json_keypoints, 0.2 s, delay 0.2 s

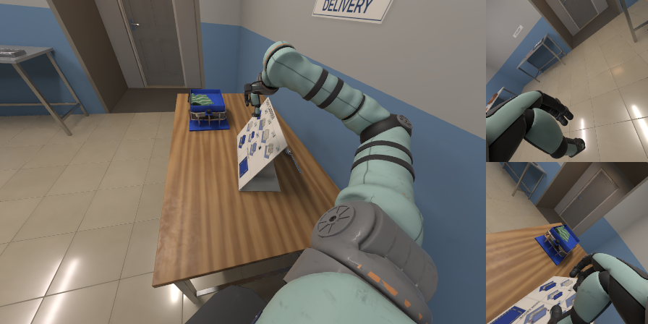R 479 -440 340, 8 -3 -100, 92 -37 9, 33, tips 13 8 92, 13 70 92, 5 36 62. L 456 432 222, 0 -1 -100, -100 -4 0, 32, tips 12 -17 105, 18 -62 105, 4 -62 106. Base. Head -42 38. Camera 122 -58 593, 50 -53 -69, -66 -74 9
{"right": {"points": [469.4, -436.0, 460.0, 455.1, -429.7, 338.1, 503.7, -449.4, 342.8], "thumb": [13.2, 8.0, 92.0], "index": [12.8, 70.2, 92.2], "middle": [5.3, 36.3, 62.4]}, "left": {"points": [456.0, 432.7, 341.8, 430.0, 431.0, 221.8, 481.8, 433.2, 221.8], "thumb": [12.4, -17.4, 104.6], "index": [18.0, -61.6, 105.3], "middle": [3.7, -62.0, 105.7]}, "base": [0.0, 0.0, 0.000], "head": [-0.734, 0.664]}

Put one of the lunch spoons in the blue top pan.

{"right": {"points": [462.7, -447.9, 459.6, 452.4, -442.5, 338.4, 490.6, -459.9, 341.7], "thumb": [13.2, 17.0, 90.0], "index": [13.8, 61.2, 91.2], "middle": [5.3, 36.3, 62.7]}, "left": {"points": [455.9, 432.5, 341.9, 429.9, 430.8, 221.9, 481.8, 433.0, 221.9], "thumb": [12.3, -16.8, 104.8], "index": [18.0, -61.5, 105.4], "middle": [3.7, -61.9, 105.7]}, "base": [0.0, -0.1, 0.000]}
